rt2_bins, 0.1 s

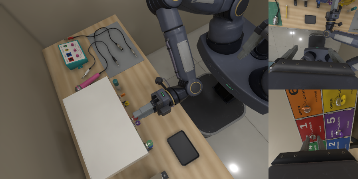R 618 5 1018, 100 0 0, 0 10 -99, 26. L 366 128 1269, 0 0 -100, 0 -100 0, 110. Camera 637 149 1563, -10 -40 -91, -87 47 -11

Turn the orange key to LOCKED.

0 121 124 128 107 128 128 195 128 128 128 128 128 128 0
